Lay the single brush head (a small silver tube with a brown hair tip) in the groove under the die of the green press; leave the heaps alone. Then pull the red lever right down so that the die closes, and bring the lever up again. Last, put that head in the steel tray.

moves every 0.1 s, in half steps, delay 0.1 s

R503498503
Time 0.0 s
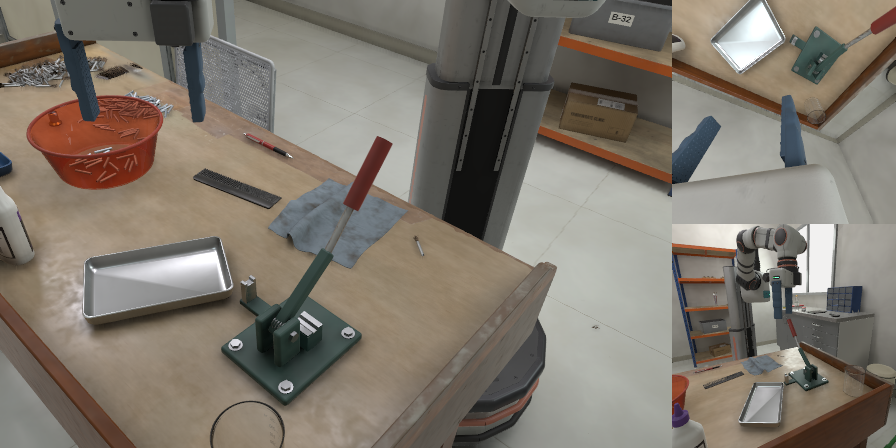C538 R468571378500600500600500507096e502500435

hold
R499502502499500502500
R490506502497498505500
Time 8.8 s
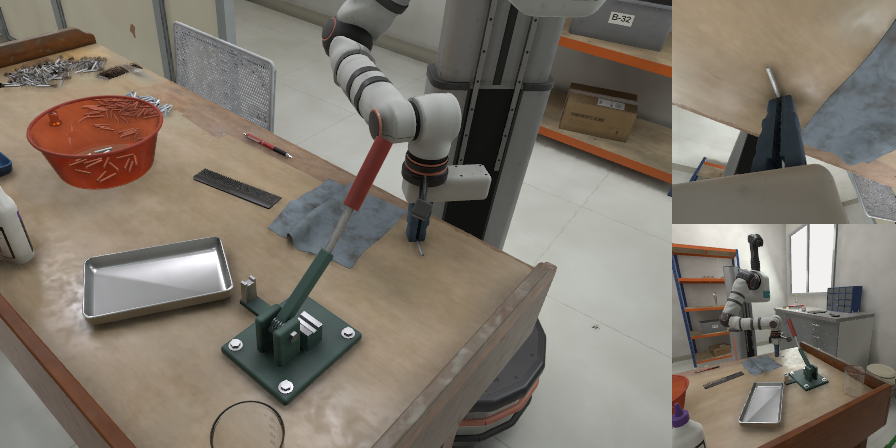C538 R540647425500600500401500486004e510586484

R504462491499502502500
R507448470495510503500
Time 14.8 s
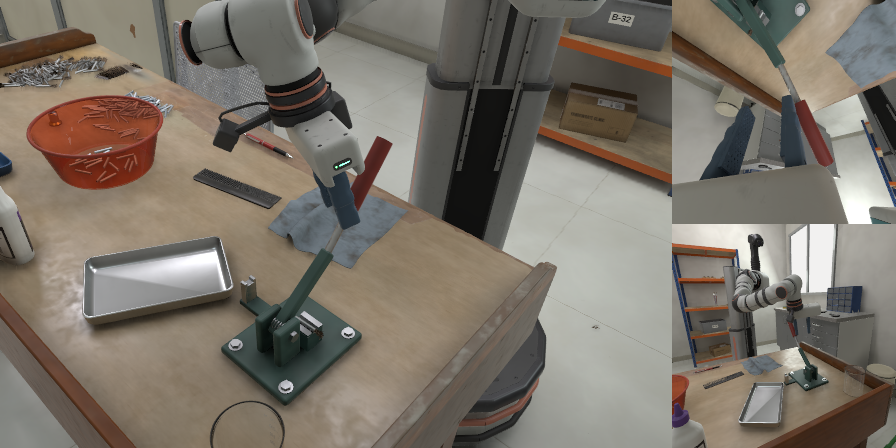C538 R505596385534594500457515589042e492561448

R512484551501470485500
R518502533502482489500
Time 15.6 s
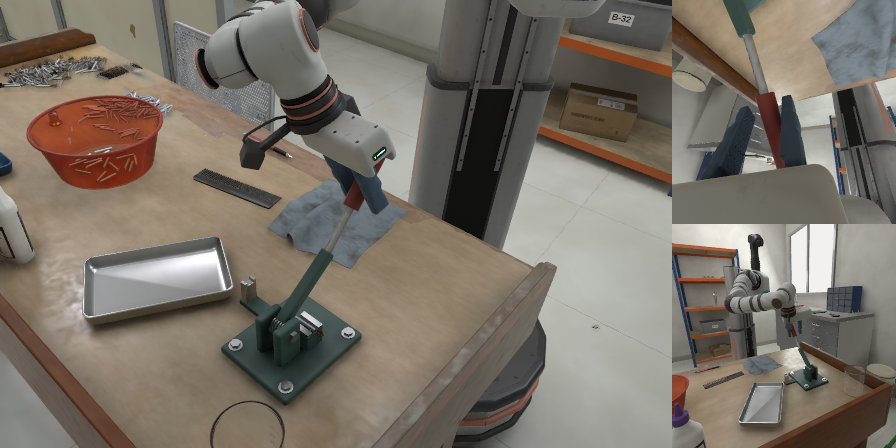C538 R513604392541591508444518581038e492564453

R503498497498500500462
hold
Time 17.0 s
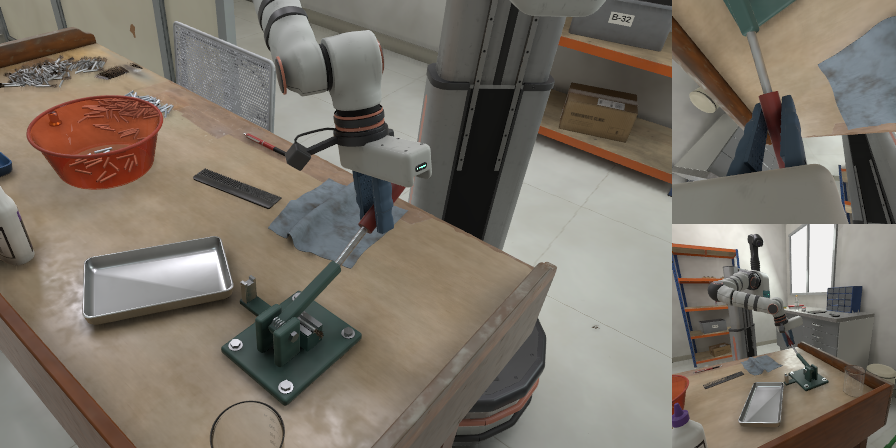C538 R519621398515596477438527574021e483549466

R501546506481500517500
R500534502488500511500
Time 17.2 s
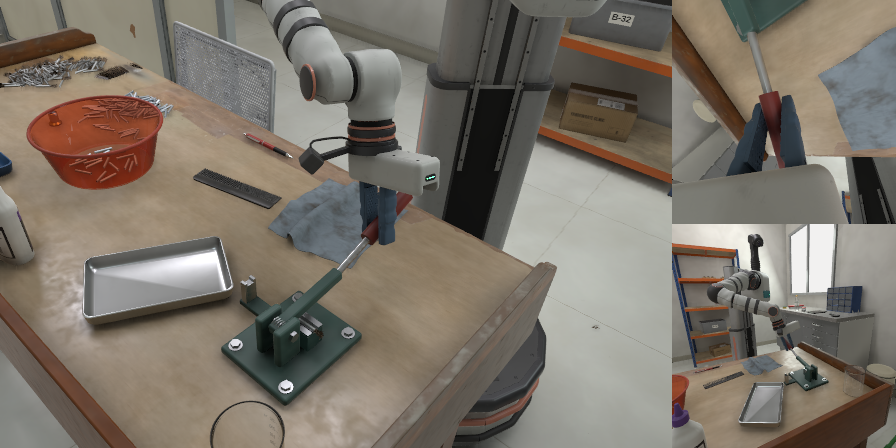C538 R520628399504593465435529570021e484555471

R500526502492500508500
R498520500495500505500
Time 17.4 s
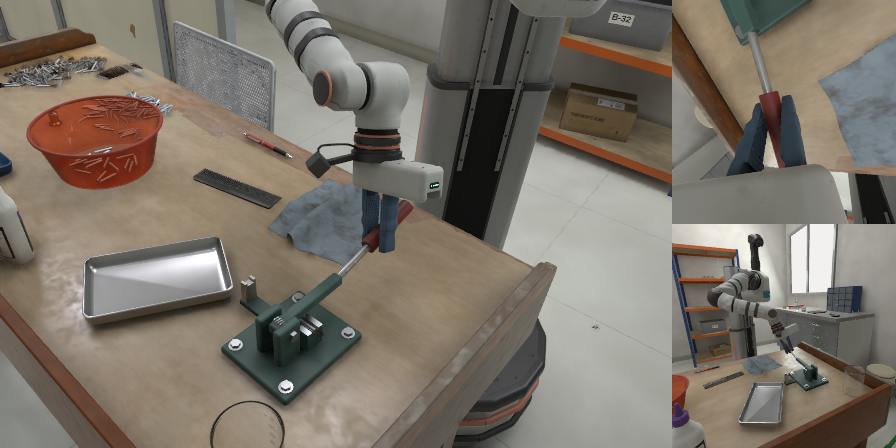C538 R520631399501592461434530569021e485557472

R498516500497500505500
R498516500497500505500
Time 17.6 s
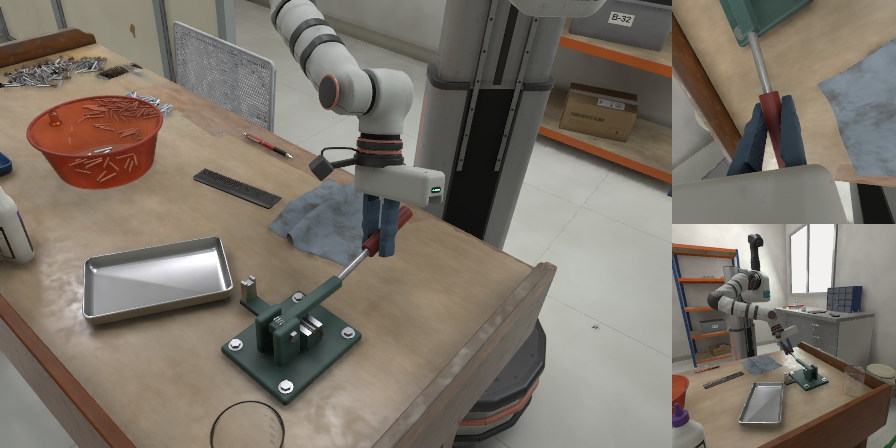C538 R520633399498591458433530568021e487561474

R498518500497500505500
hold
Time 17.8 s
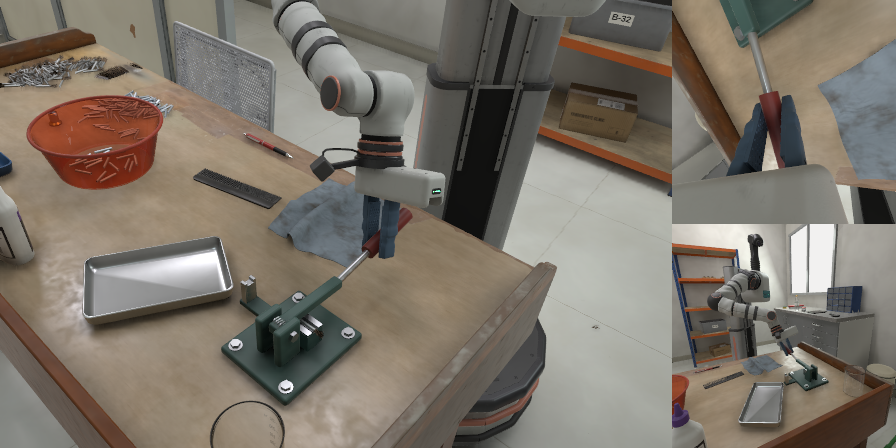C538 R520633399497590456433531567021e487562474

hold
R499502502509498496500
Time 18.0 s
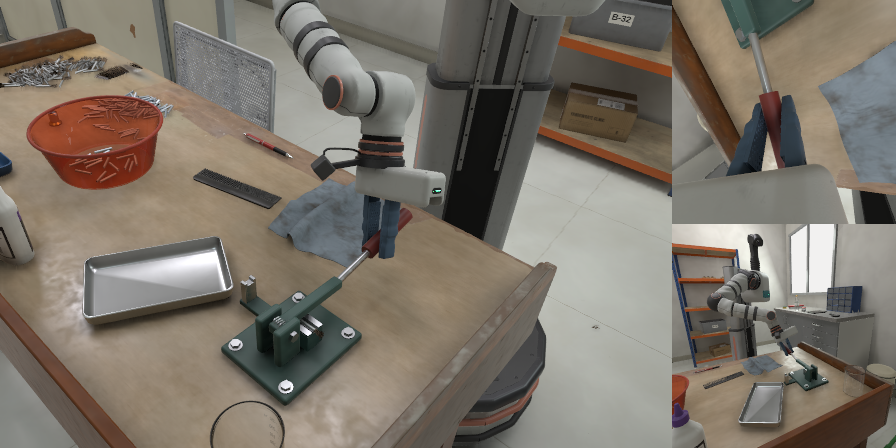C538 R520633399497589455433532567021e487562475

R499484502518498490500
R496460499525500482500
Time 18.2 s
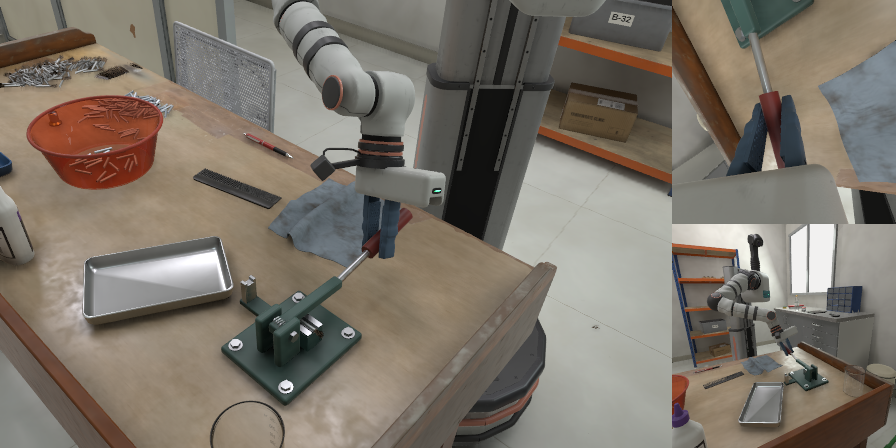C538 R520633399499591458433530568022e486558472

R493444497530500477500
R490438492531502476500
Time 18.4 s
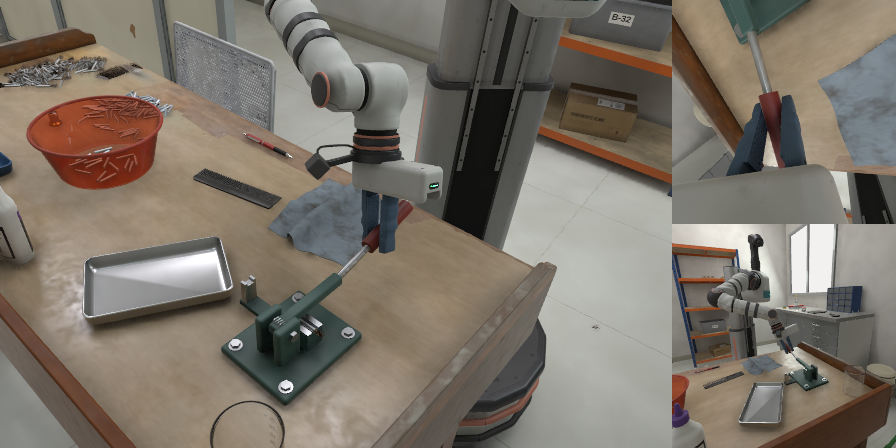C538 R520629399505594465435530570022e484554470

R485436487530502477500
R482438484528502477500
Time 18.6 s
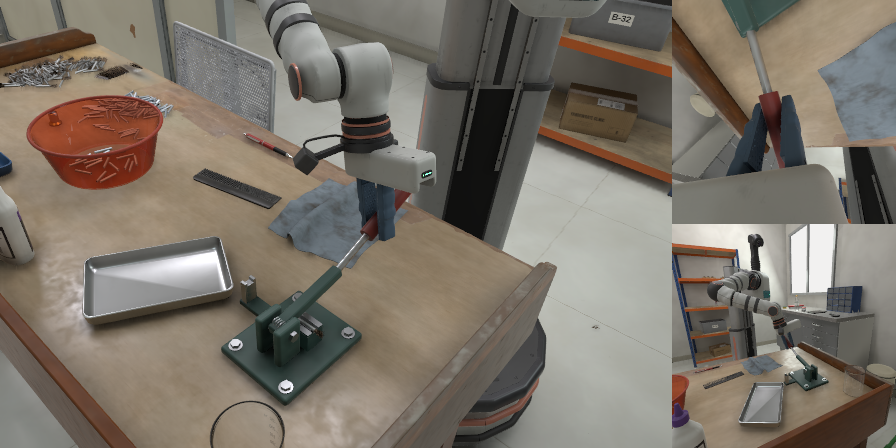C538 R519620398518596480438527574021e483549466

R479444480526504480500
R479452480524502480500
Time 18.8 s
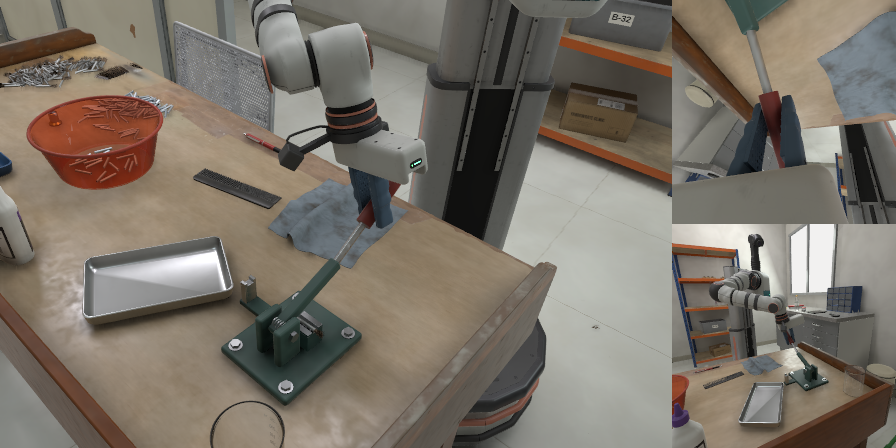C538 R517613396528596491441524577021e485556463

R481460480521502483500
R484472483516502488500
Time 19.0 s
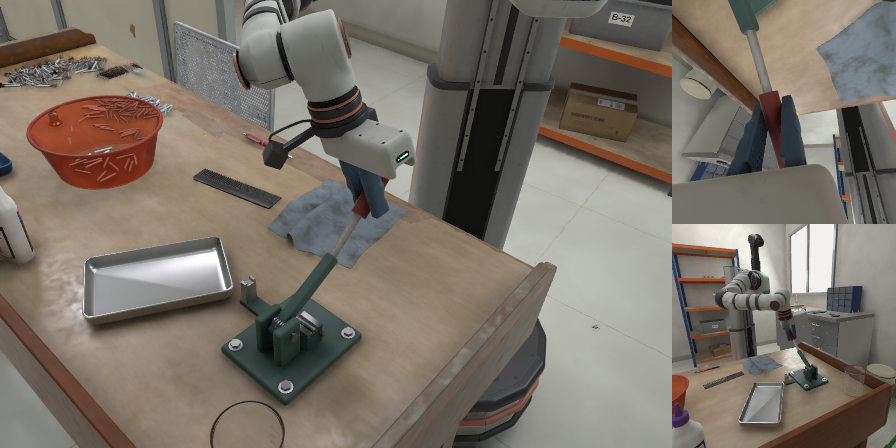C538 R516607394536593500442522579021e489562457

R489482488510502491521
R491492496505502497500
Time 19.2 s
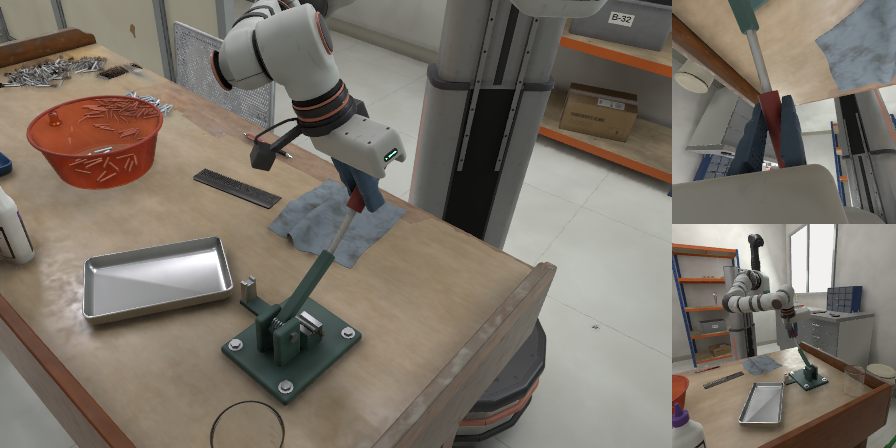C538 R514604392540591506444520580021e492564453

R494498501502502500500
hold
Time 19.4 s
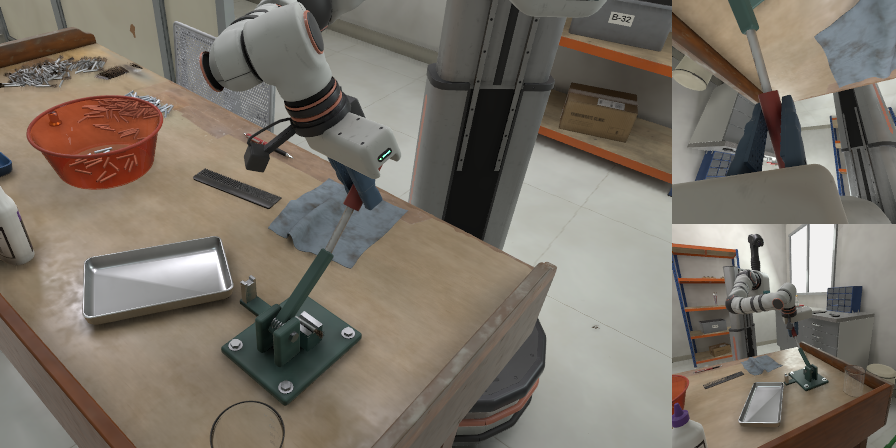C538 R513604392541591507444519581030e492564453

R500500502
hold
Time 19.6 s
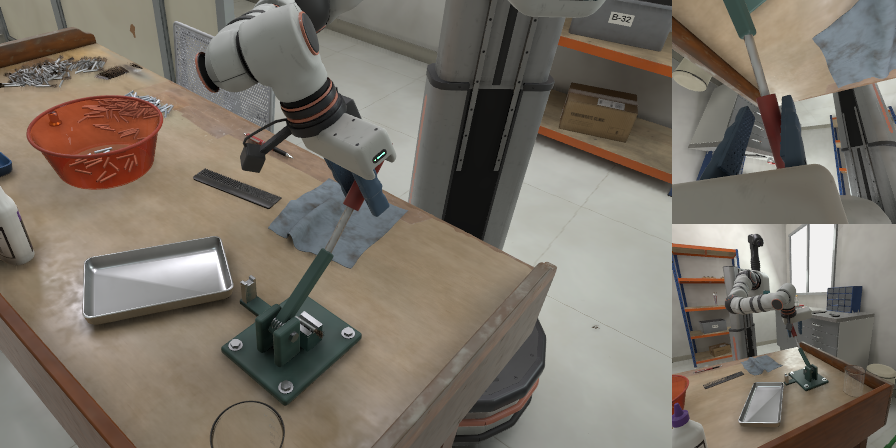C538 R513604392541591507444519581043e492564453

R504498501
hold
